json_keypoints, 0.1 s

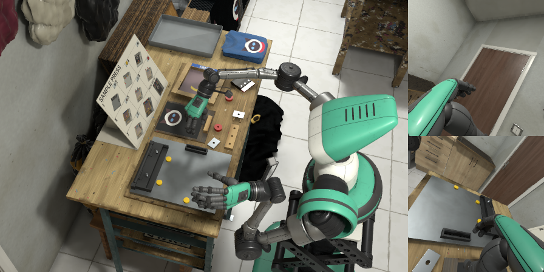R 596 -142 121, -4 7 -100, 38 93 5, 56, tips 15 15 124, 24 85 126, 6 86 126, -10 40 66, -21 39 60. L 450 326 457, 99 -12 -9, -15 -89 -44, 96, tips 15 12 123, 21 -106 124, 4 -106 125, -13 -107 122, -28 -104 102. Base. Camera 284 1076 1640, 14 -61 -78, -96 -27 4
{"right": {"points": [600.6, -150.5, 241.1, 582.1, -177.7, 119.6, 610.7, -107.3, 123.3], "thumb": [15.4, 14.5, 124.5], "index": [23.7, 85.4, 125.8], "middle": [6.1, 85.8, 125.6], "ring": [-9.8, 40.4, 65.7], "little": [-21.3, 38.6, 59.9]}, "left": {"points": [331.9, 340.9, 467.4, 441.7, 274.4, 431.4, 459.2, 377.4, 481.9], "thumb": [15.0, 12.0, 123.1], "index": [21.1, -105.6, 124.2], "middle": [4.0, -106.2, 125.3], "ring": [-12.6, -106.9, 121.5], "little": [-28.1, -104.4, 102.2]}, "base": [0.0, 0.0, 0.000]}

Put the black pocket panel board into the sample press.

{"right": {"points": [597.7, -169.7, 242.2, 578.0, -180.9, 120.7, 608.3, -131.2, 125.3], "thumb": [15.4, 21.4, 124.4], "index": [23.7, 75.0, 125.8], "middle": [6.1, 73.9, 125.7], "ring": [-9.9, 40.4, 65.7], "little": [-21.0, 38.6, 59.9]}, "left": {"points": [331.6, 340.5, 467.5, 441.5, 274.2, 431.5, 459.0, 377.1, 482.1]}}
